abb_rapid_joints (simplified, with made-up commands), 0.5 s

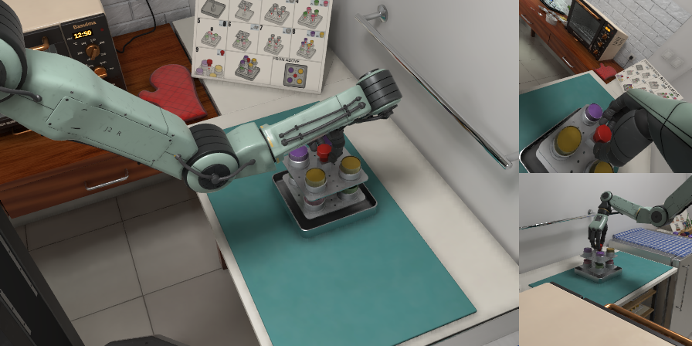R joints -13 36 67 38 -108 -94, 602 241 978, 0 0 -100, -46 89 0, 34, tips 20 29 149, 31 82 150, 8 84 150, -13 48 79. Torso joints 763. Camera 385 -657 1866, 5 69 -72, 99 -13 -6
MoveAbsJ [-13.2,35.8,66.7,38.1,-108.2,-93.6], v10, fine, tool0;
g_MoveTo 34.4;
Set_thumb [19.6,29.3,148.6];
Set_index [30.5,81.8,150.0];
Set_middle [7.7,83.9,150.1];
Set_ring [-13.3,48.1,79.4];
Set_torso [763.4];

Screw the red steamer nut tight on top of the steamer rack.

MoveAbsJ [-13.5,36.7,65.3,37.6,-108.9,-95.1], v20, fine, tool0;
g_MoveTo 12.7;
Set_thumb [20.5,46.3,144.6];
Set_index [29.3,71.9,148.2];
Set_middle [7.3,74.2,147.8];
Set_ring [-13.3,48.1,75.4];
